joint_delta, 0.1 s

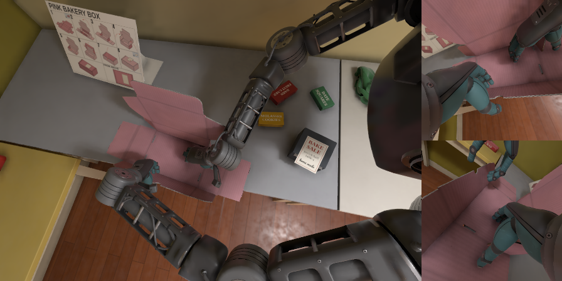R joints 57 -14 -92 61 23 -77 88, 492 201 799, -4 0 -100, 100 -4 -4, 96, tips 15 -13 123, 21 106 124, 4 106 125, -13 107 121. L joints 62 40 -66 61 85 -72 -54, 623 312 863, -11 28 -95, -34 89 30, 55, tips 15 -13 125, 21 -83 126, 4 -82 126, -12 -85 122. Torso joints 608. Base. Camera 349 318 1545, 17 -28 -95, -95 -29 -9

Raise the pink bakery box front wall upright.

R496501503497510503494500t500500500i500500500m500493502r500500500 L484489499487495519492504t500503500i500500500m500499500r500500500 B500500500
